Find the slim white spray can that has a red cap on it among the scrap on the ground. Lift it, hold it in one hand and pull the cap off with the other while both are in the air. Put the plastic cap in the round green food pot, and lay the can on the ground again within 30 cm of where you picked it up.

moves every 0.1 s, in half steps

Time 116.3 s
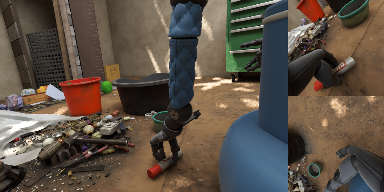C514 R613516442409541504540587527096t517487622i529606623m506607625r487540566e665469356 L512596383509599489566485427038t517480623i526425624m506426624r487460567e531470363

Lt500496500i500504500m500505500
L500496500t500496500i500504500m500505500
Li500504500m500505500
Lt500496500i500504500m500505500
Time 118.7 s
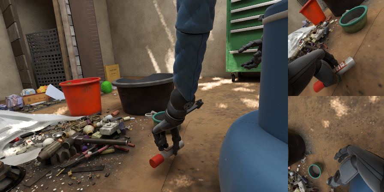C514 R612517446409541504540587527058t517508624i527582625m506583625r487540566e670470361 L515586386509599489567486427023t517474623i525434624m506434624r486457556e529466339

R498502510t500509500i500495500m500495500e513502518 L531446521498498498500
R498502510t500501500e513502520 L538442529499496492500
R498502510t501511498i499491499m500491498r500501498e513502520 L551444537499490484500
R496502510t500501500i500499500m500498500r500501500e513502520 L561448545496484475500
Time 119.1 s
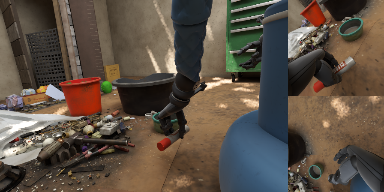C514 R612518448409541504540587527044t517516624i526576625m506577624r487540566e673470365 L523574392515598489569481430023t517474623i525434624m506434624r486457556e524462332

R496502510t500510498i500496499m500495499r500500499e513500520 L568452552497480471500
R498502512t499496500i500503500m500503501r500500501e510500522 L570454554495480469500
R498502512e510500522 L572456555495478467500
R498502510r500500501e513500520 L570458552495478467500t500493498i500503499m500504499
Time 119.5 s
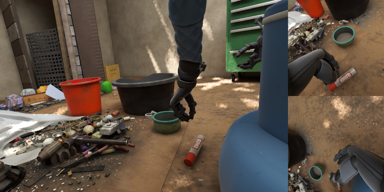C514 R611519451409541504540588527040t517519623i526575624m506576624r487540566e675470369 L540564404539591490572463442000t519457618i525442622m506444621r486457556e522462335

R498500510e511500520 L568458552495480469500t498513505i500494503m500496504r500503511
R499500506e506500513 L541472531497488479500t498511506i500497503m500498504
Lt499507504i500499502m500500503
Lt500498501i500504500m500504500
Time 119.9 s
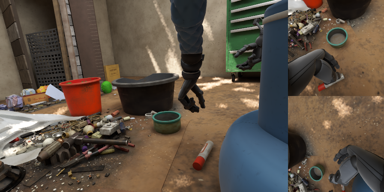C514 R611520452409541504540588527044t517516623i526576624m506577625r487540566e677470371 L550558411554584493571450450010t517466624i525439625m506442625r487460566e523464338

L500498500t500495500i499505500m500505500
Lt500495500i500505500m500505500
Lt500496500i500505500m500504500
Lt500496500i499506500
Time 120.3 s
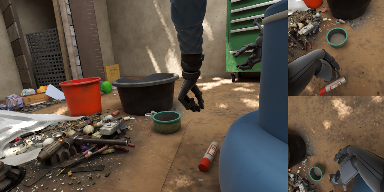C514 R611520452409541504540587527044t517516623i526576624m506577625r487540566e677470371 L550558411554584493571450450000t517460623i524444625m506448625r487460567e523464338

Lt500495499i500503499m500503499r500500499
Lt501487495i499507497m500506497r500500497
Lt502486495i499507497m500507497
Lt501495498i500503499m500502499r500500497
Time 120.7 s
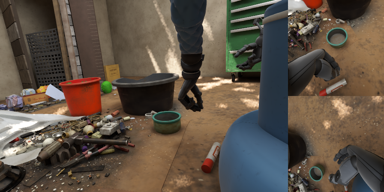C514 R611520452409541504540587527044t517516623i526576624m506577625r487540566e677470371 L550558412554584493571450450000t517457623i524447624m506450624r487460565e523464338

L502508490497502504500t500499500i500501500m500499500
L502534474494506513500t500508501i501493501m500490501r500500501
L504552462491510519500t500518501i501486501m500484501r500500503
L507556459488512520500t500522500i502483500m500482500
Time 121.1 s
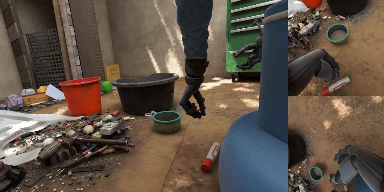C514 R611520452409541504540587527044t517516623i526576624m506577625r487540566e677470371 L550565406546588487572454449006t517464624i525441625m506442625r487460565e527465339

L507558457488510520500i501485499m500483500e529512523
L507558457490510521500e519512532
L505556460490510521500e524512537
L504552464491508517500i500498500
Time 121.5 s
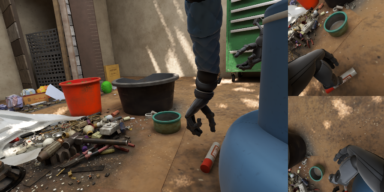C514 R611520452409541504540587527044t517516623i526576624m506577625r487540566e677470371 L551579397531592476575461446038t517480623i526426624m506425625r487460566e533468345

L509546473494506511500
L509538481497504506500
L508532487
L508530489
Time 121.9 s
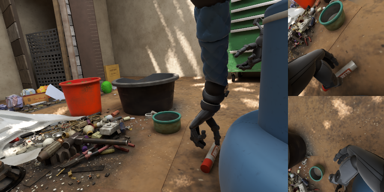C514 R611520452409541504540587527044t517516623i526576624m506577625r487540566e677470371 L552589392525593472575463445039t517481623i526426624m506425625r487460566e540470352

L508528491
L505522493
L505514495
L503508494
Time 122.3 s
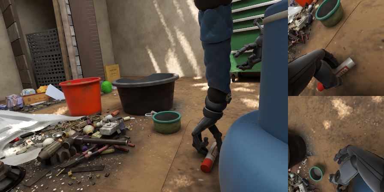C514 R611520452409541504540587527044t517516623i526576624m506577625r487540566e677470371 L554594390525593472575463445039t517481623i526426624m506425625r487460566e544470359

L503506496
L503506496
L502504498
hold
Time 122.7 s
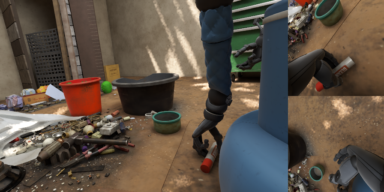C514 R611520452409541504540587527044t517516623i526576624m506577625r487540566e677470371 L554596390525593473575464445038t517481623i526428624m506425625r487460566e546470363

Li500497501
hold
Li500496501
Li500498501m500501500
L500500498t501494499i500501500m500503499
L500500500t501488499i500504500m500506499r500500497
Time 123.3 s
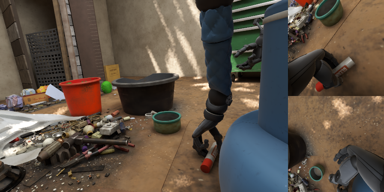C514 R611520452409541504540588527044t517516623i526576624m506577625r487540566e677470371 L554596390525593473575464445037t517480623i526428624m506426625r487460566e546470363

Lt501481497i499507499m500509498
Lt501481495i499509498m500510497r500500497
Lt501483495i499510498m500509497r500500497
Lt502483495i499511498m500510497r500500497
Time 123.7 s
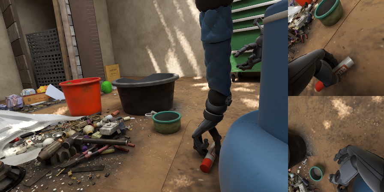C514 R611520452409541504540587527044t517516623i526576624m506577625r487540566e677470371 L554596390525593472575463445024t517471622i526431624m506431623r487460563e546470364

Lr500500497
Lr500500497
hold
hold
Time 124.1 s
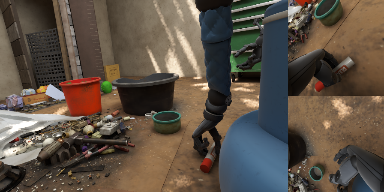C514 R611520452409541504540587527044t517516623i526576624m506577625r487540566e677470371 L554596390525593472575463445024t517472623i525432624m506432624r487460559e546470364

R500498502e505500509 L500492500m500508498r500499498
R499498504e512500514 L500484500
R497498504e513498516 L502472502
R498500502e511498516 L505462507r500498499
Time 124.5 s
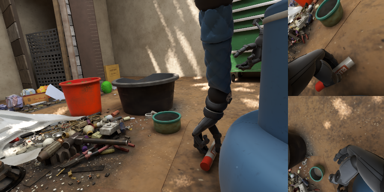C514 R610520453409541504540587527044t517516623i526576624m506577625r487540566e679470373 L554593390525593472575463445024t517472623i525432624m506432624r487459557e543470357

R499500504e511498516 L510450514
R499500504e511498516 L511440518
R499498506e511498516 L516436523500498498500
R499498504e510498516 L520436528501496494500e475494478
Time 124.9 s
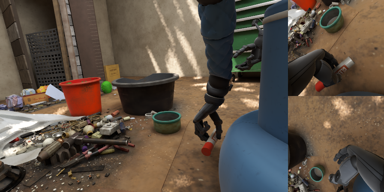C514 R610521454409541504540587527044t517516623i526576624m506577625r487540566e682469376 L557581394526593472575463445024t517472623i525432624m506432624r486457556e539469346

R499498504e504498513 L530436540500490486500e459496501
R499498504 L536440551502484478500e456498519
R499500504 L539442557501480472500e459500530
R497500504 L541444560499478467500e471502528
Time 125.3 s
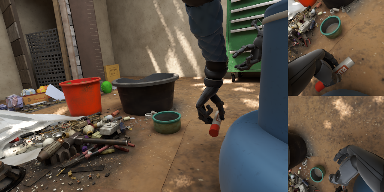C514 R610521455409541504540587527044t517516623i526576624m506577625r487540566e682469378 L565567405542588477574452454024t517472623i525432624m506432624r486457556e530468348

R497498504 L542444562501478468500e490504521
R499498504 L543444560501478468500e501504518
R499498504 L544444562501478468500e507504521
R499498506 L544446562501478468500e506504523
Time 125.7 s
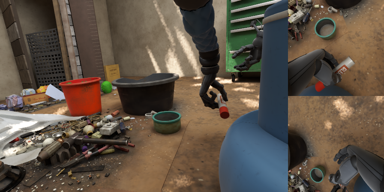C514 R610521456409541504540587527044t517516623i526576624m506577625r487540566e682469379 L575555419566574487567435465024t517472623i525432624m506432624r486457556e530469352

R499498506 L545446560501476468500e495502532
R499500504 L545446560501476468500e495502532
L543446558501478468500e506504527
L543446558503480468500e501502533
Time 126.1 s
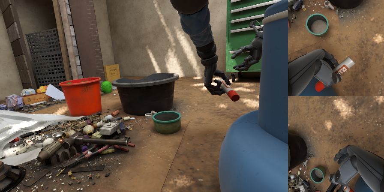C514 R610522457409541504540588527044t517516623i526576624m506577625r487540566e681469380 L586543433583556501554420476024t517472623i525432624m506432624r486457556e530469358

L540448553502482474500e500502535
L535454544501486482500e500500535
L531460536e496500536
L518466527501498496500e499500532
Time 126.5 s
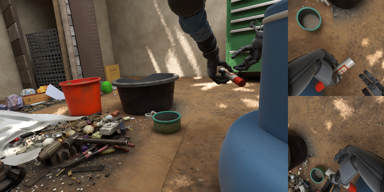C514 R610522457409541504540587527044t517516623i526576624m506577625r487540566e681469380 L594533444589544511545413480024t517472623i525432624m506432624r486457556e529469365

L510480514e503500517
Le503500509
hold
hold
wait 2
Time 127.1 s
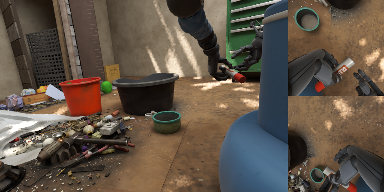C514 R610522457409541504540587527044t517516623i526576624m506577625r487540566e681469380 L595530446590543511544412480024t517472623i525432624m506432624r486457556e529469367

R500494500
R500494498
hold
Lt503482495
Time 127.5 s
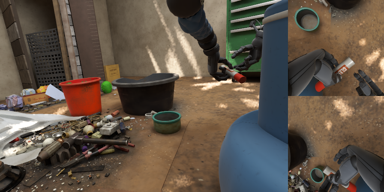C514 R610521457409541504540587527044t517516623i526576624m506577625r487540566e681469380 L595530446590543511544412480024t517472623i525432624m506432624r486457556e529469367

hold
hold
R480506501e495500517
R462516500e491498529
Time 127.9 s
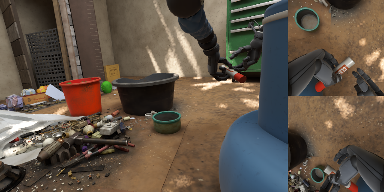C514 R606523457409541504540588527044t517516623i526576624m506577625r487540566e681469381 L595530446590543511544412480024t517472623i525432624m506432624r486457556e529469367

R460518499e491498531
R464516500e491498531
R471512501500498500500e491498527
R480506501e493496519
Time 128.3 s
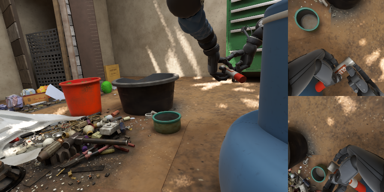C514 R599526457409541503540588527044t517516623i526576624m506577625r487540566e679469387 L595530446590543511544412480024t517472623i525432624m506432624r486457556e529469367

R486502500e497496516
R488502498e498498514
Re498498510
R498498500
